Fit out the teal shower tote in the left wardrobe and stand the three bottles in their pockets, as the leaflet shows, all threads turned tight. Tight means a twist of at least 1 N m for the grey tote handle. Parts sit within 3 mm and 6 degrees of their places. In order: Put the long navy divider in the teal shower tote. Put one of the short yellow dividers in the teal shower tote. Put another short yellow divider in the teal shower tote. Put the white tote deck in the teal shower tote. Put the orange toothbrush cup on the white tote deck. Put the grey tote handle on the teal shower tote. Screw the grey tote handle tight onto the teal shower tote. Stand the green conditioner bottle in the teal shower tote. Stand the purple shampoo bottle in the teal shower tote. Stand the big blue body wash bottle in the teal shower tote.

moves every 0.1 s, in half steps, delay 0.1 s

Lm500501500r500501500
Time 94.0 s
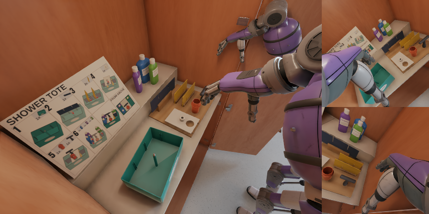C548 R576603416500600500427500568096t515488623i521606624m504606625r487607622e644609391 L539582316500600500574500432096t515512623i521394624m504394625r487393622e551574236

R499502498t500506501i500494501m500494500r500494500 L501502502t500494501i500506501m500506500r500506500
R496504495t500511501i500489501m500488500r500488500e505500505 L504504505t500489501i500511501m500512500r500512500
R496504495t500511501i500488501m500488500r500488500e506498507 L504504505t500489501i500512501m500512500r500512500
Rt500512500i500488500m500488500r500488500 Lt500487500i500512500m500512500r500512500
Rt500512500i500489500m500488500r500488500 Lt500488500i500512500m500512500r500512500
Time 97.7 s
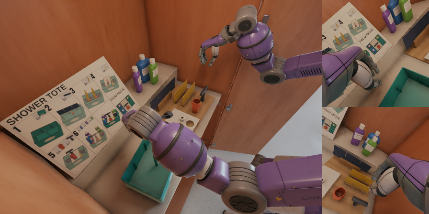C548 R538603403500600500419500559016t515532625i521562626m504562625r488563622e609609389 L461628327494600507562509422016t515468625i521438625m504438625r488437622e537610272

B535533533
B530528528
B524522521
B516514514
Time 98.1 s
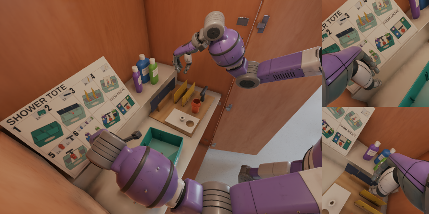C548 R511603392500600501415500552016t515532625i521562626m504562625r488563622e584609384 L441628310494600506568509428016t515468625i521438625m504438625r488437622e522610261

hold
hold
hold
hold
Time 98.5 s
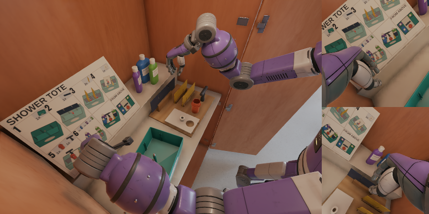C548 R509603391500600500414500551016t515532625i521562626m504562625r488563622e581609383 L440628308494600506569509428016t515468625i521438625m504438625r488437622e520610260

hold
hold
hold
hold
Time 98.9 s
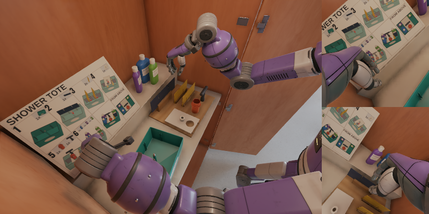C548 R509603391500600500414500551016t515532625i521562626m504562625r488563622e581609383 L439628308494600506569509428016t515468625i521438625m504438625r488437622e520610260

R493520514500498502500e517500521
R486542531500496502500e534502538
R479566551502496502500e542510534
R475578560502494504500e539516520
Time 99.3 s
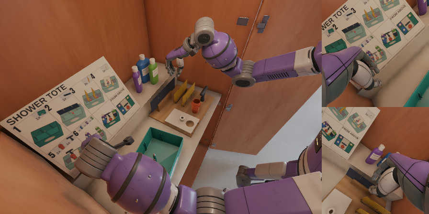C548 R506610397499600501413499549016t515532625i521562626m504562625r488563622e586609388 L439628308494600506569509428016t515468625i521438625m504438625r488437622e520610260

R472586564500492506500
R472588564500492506500
R472588566502494506500
R473582562502494506500
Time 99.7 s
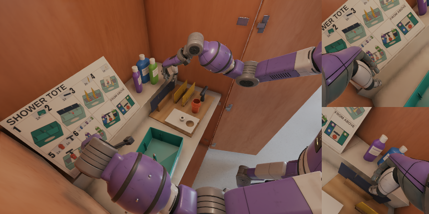C548 R500628410496600502411496545016t515532625i521562626m504562625r488563622e591612390 L439628308494600506569509428016t515468625i521438625m504438625r488437622e520610260

R479566549502496506500
R484550537502496504500
R491528521
hold
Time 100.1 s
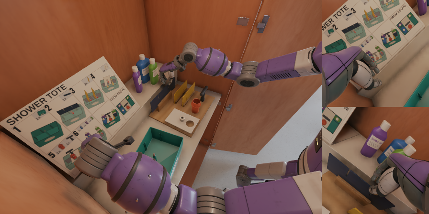C548 R497638418495600503409494542016t515532625i521562626m504562625r488563622e592612390 L439628308494600506569509428016t515468625i521438625m504438625r488437622e520610260

hold
hold
R500526500
R500550500
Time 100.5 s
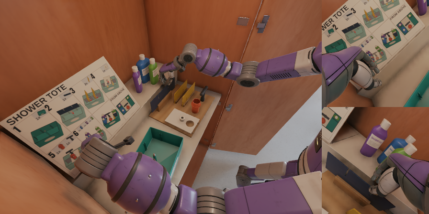C548 R497640418494600503410493542016t515532625i521562626m504562625r488563622e592613390 L439628308494600506569509428016t515468625i521438625m504438625r488437622e520610260

R500562498
R498550500t500504500i500496500m500497500r500497500
R500534498t500507500i500494500m500495500r500494500
R500514500i500494500m500495500
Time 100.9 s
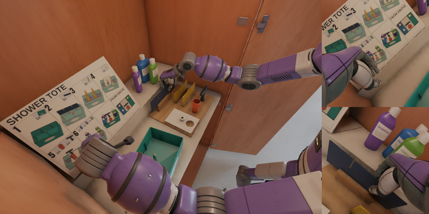C548 R497650418494600503409494542013t515533625i521561626m504561625r488562622e593615388 L439628308494600506569509428016t515468625i521438625m504438625r488437622e520610260

Rt500506500i500493500m500495500r500494500
R500504500t500506500i500493500m500495500r500494500
Rt500504499i500495499m500495500r500494500
R500504500t500502499i500498499m500495500
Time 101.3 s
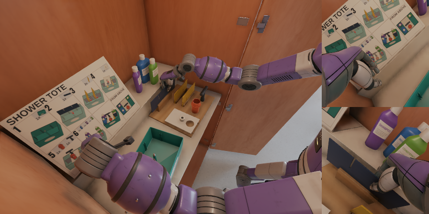C548 R497651418494600503410493542000t515539625i521555627m504554625r487553622e593615388 L439628308494600506569509428016t515468625i521438625m504438625r488437622e520610260

Rt501508497i499493497m500500499r500494500
R500504500t501514496i499491497m500500499
Rt502518494i499488496m500499498
Rr501496498
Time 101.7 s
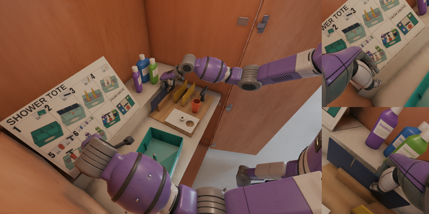C548 R497651418494600503410493542000t515540625i521554626m504553625r487550623e593615388 L440628308494600506569509428016t515468625i521438625m504438625r488437622e520610260

R500494500t501516494
R500482500
R500464502
R500452502
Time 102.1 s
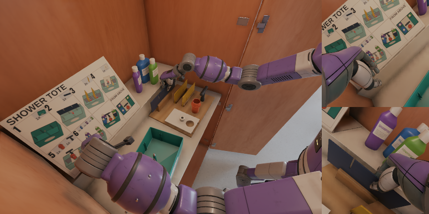C548 R497648418494600503409493542000t515540625i522554626m504553624r487549622e593615388 L439628308494600506569509428016t515468625i521438625m504438625r488437622e520610260

R500436500
R498424498
R500432500
R500450500
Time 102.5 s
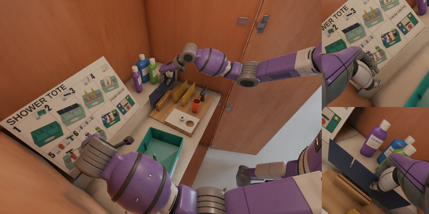C548 R497634418494600503410493542000t515540625i522554627m504553624r487549622e591611391 L439628308494600506569509428016t515468625i521438625m504438625r488437622e520610260

R500474500
hold
R500500500
hold
R500500496
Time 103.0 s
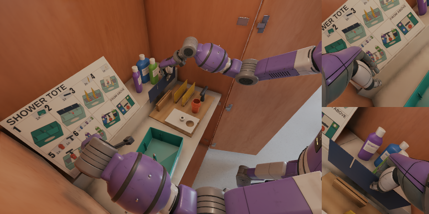C548 R497631418494600503410493542000t515540625i522554627m504553624r487549622e590610391 L439628308494600506569509428016t515468625i521438625m504438625r488437622e520610260

R494500472500498500500
R489502443498496500500
R483502413498494500500
R480502395498494500500e488518469
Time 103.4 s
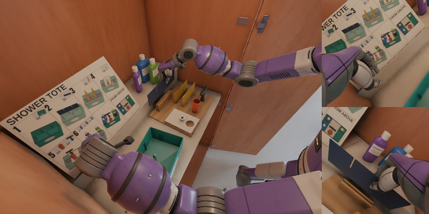C548 R495632408494600502409494540000t515540625i522554627m504553624r487549622e589612388 L439628308494600506569509428016t515468625i521438625m504438625r488437622e520610260

R477502383498492502500e487506481
R477504385496492500500e488494495
R477502387496492500500e482486495
R477504385496492500500e475490485
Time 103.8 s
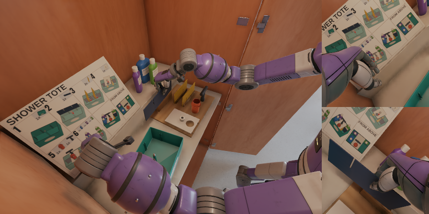C548 R490632387493600500407493536000t515540625i522554627m504553624r487549622e587613385 L439628308494600506569509428016t515468625i521438625m504438625r488437622e520610260

R477502385496492500500e470498468
R477500385496494500500e467502454
R477500385496494500500
R477500387496492502500
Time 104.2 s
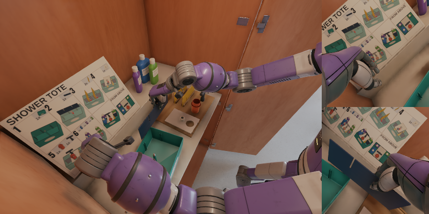C548 R485632361493600498405494531000t515540625i522554627m504553624r487549622e579612377 L439628308494600506569509428016t515468625i521438625m504438625r488437622e520610260

R477500383496492502500
R479498383496492500500e464480458
R479498385496492500500e457462476
R480502393e457454482
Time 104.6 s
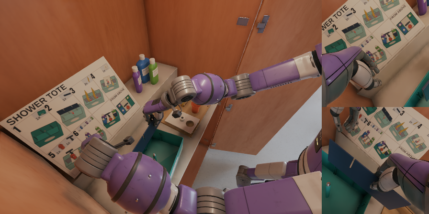C548 R480632336492600495404494526000t515540625i522554627m504553624r487549622e571608367 L439628308494600506569509428016t515468625i521438625m504438625r488437622e520610260

R486514423498496500500e469466486
R489522451498496502500e481478491
R497520480e494492498
hold
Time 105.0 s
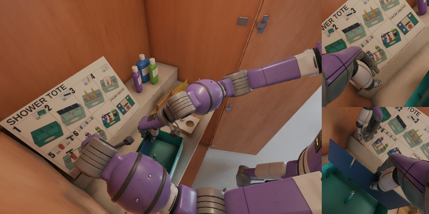C548 R478636325492599494403494523000t515540625i522554627m504553624r487549622e567603365 L439628308494600506569509428016t515468625i521438625m504438625r488437622e520610260

hold
hold
R498502502
R496504504498500498500e496492508
R498508504e495488512
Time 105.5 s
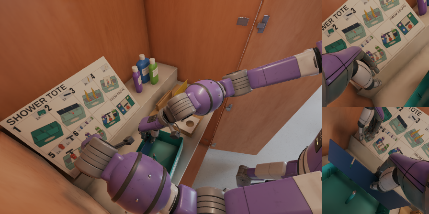C548 R478636325492599494403493523000t515540625i522554627m504553624r487549622e567603365 L439628308494600506569509428016t515468625i521438625m504438625r488437622e520610260

R500510504e497490512
R500512502e501494510
R500512504502500500500e498494508
R502512502t499516494m500499500r501496498e496490504
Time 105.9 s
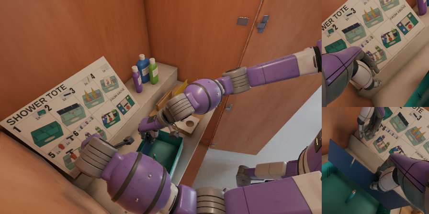C548 R478639325493599493403494524000t515540625i522554627m504553624r487549622e566601368 L439628308494600506569509428016t515468625i521438625m504438625r488437622e520610260

R500512498504500498500e494488500
R498520496506498498500e490484499
R498528496e490488499
R498518498502500500500e494492500
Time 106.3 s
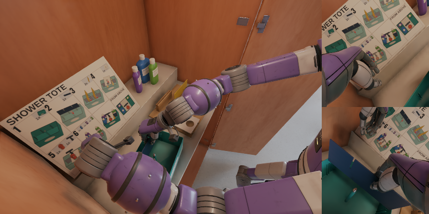C548 R478643325494600496403495523000t515540625i522554627m504553625r488549622e565598368 L440628308494600506569509428016t515468625i521438625m504438625r488437622e520610260

hold
hold
hold
R502502500
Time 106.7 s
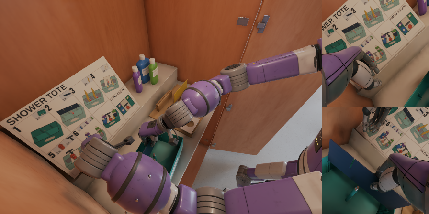C548 R477644325494600497403495523000t515540625i522554627m504553625r488549622e564598368 L439628308494600506569509428016t515468625i521438625m504438625r488437622e520610260

R502506500e498492504
R502508500e496488506
R500508502e496488504
R500506500e498496502
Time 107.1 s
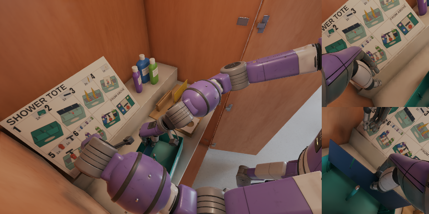C548 R478645325494600497403495523000t515540625i522554627m504553625r488549622e564596369 L439628308494600506569509428016t515468625i521438625m504438625r488437622e520610260

hold
hold
R500500500
R500496500e494488504
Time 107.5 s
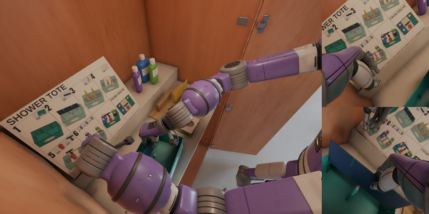C548 R478645325494600497403495523000t515540625i522554627m504553625r488549622e564596369 L440628308494600506569509428016t515468625i521438625m504438625r488437622e520610260

Re494484508
R500496502502500502500
hold
R500500500500500502500
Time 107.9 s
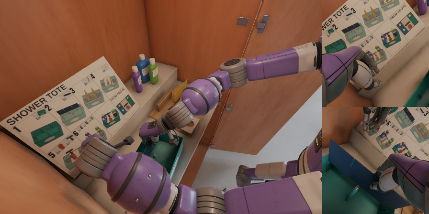C548 R478645325493600498403494523000t515540625i522554627m504553625r488549622e563594370 L439628308494600506569509428016t515468625i521438625m504438625r488437622e520610260

R500504500
R500508500
hold
R500502498
